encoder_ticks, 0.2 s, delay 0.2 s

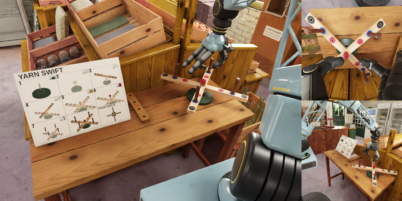R joints 46 34 26 99 -16 52 -103, 663 -299 217, 0 3 -100, 1 100 3, 40, tips 0 -33 157, 30 125 157, 0 30 160, -30 125 157. Torso joints 515. Base. Camera -56 326 705, 72 -33 -62, -37 -93 6
2575,2431,2348,3175,1862,2636,874,40,0,-33,157,30,125,157,0,30,160,-30,125,157,515,0,0,2048

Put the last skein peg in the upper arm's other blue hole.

done
